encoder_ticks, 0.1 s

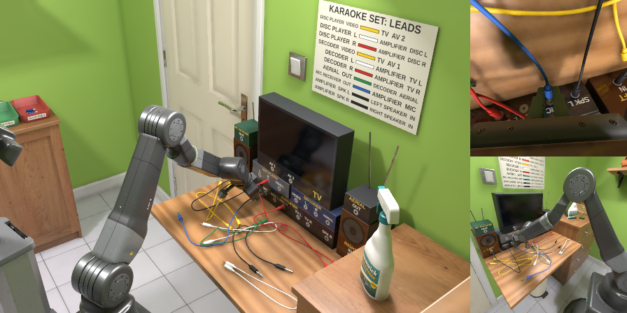R joints -9 48 81 -14 16 39, 741 26 839, 59 2 -81, 25 95 21, 13. Torso joints 365. Base. Camera -393 -850 1822, 66 57 -49, 65 -76 -1
1948,2591,2965,1894,2233,2490,13,365,0,0,2048

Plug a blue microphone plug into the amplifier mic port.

1949,2595,2954,1901,2239,2482,0,365,0,0,2048
